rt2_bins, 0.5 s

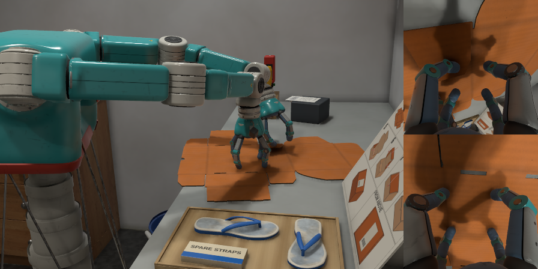R 556 -18 15, 0 0 -100, -64 77 0, 85, tips 0 -49 123, 46 0 123, 0 50 123, -46 0 123. L 671 68 37, 24 -38 -89, 85 53 0, 55, tips 0 34 123, 31 0 123, 0 -34 123, -34 0 123. Base. Camera 310 -1129 447, 10 95 -30, 99 -12 -4

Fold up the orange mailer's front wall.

0 128 128 128 128 128 128 80 128 128 128 130 128 128 128 128 128 125 128 127 118 139 182 130 124 130 144 128 128 128 130 128 128 128 128 128 128 128 128 128 128 128
